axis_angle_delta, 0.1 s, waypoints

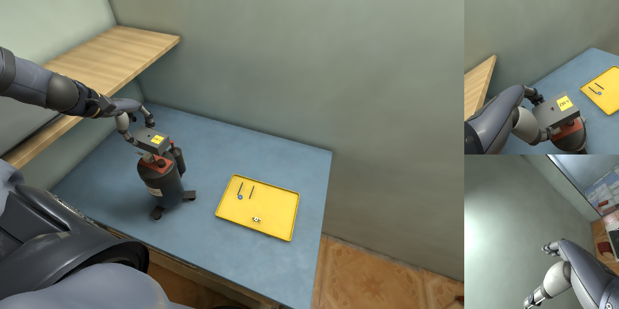R 427 -344 1634, 94 33 -6, 31 -93 -21, 96, tips 15 -12 123, 21 106 124, 4 106 125, -13 107 122, -28 104 102. L 370 485 1159, 3 -16 -99, -99 -11 -1, 47, tips 15 -15 124, 24 -77 125, 7 -77 125, -10 -43 56, -22 -42 51. Base. Head 31 50. Camera 116 38 1599, 55 33 -76, 51 -86 0

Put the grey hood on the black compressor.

right position: 0.1 0.1 0.0
left position: -0.5 0.7 -1.0; rotation: -0.66 0.45 -0.60 1.9; gripper: 3.3; thumb: 0.1 -2.1 -0.4; index: -0.1 1.1 -0.2; middle: 0.0 1.0 -0.2; ring: 0.0 0.0 0.0; little: 0.0 0.0 0.0
base: 0.0 0.0 0.0
head: -0.1 0.0
